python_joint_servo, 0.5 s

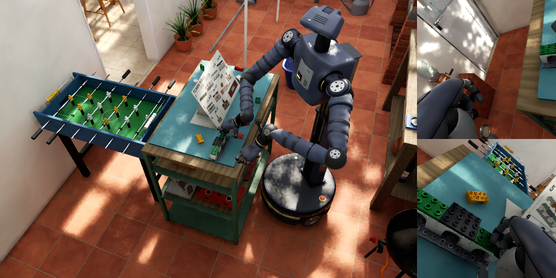R joints 46 11 -72 89 9 -108 107, 521 -54 935, 3 -1 -100, 70 -71 3, 25, tips 16 18 106, 17 74 103, 7 43 74, -10 40 66, -21 39 60. L joints 62 58 -78 118 38 -70 67, 517 222 1035, 1 0 -100, -100 0 -1, 35, tips 15 -12 111, 15 -81 112, 6 -43 74, -10 -40 66, -21 -39 59. Torso joints 839. Base. Camera 946 1181 2437, -16 -63 -76, -94 32 -7
right.servo_j([0.794, 0.200, -1.253, 1.554, 0.165, -1.880, 1.865])
right.gripper.move(0.025)
right.move_thumb(0.016, 0.018, 0.106)
right.move_index(0.017, 0.074, 0.103)
right.move_middle(0.007, 0.043, 0.074)
right.move_ring(-0.010, 0.040, 0.066)
right.move_little(-0.021, 0.039, 0.060)
left.servo_j([1.078, 1.006, -1.353, 2.067, 0.657, -1.215, 1.167])
left.gripper.move(0.035)
left.move_thumb(0.015, -0.012, 0.111)
left.move_index(0.015, -0.081, 0.112)
left.move_middle(0.006, -0.043, 0.074)
left.move_ring(-0.010, -0.040, 0.066)
left.move_little(-0.021, -0.039, 0.059)
torso.move(0.839)
base.move(0.000, 0.000, 0.000)

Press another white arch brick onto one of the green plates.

right.servo_j([0.774, 0.200, -1.253, 1.508, 0.179, -1.829, 1.858])
right.gripper.move(0.027)
right.move_index(0.015, 0.078, 0.112)
right.move_ring(-0.010, 0.040, 0.065)
left.servo_j([1.083, 0.996, -1.352, 2.048, 0.666, -1.214, 1.157])
left.gripper.move(0.036)
left.move_middle(0.006, -0.043, 0.073)
left.move_little(-0.021, -0.039, 0.060)
torso.move(0.837)
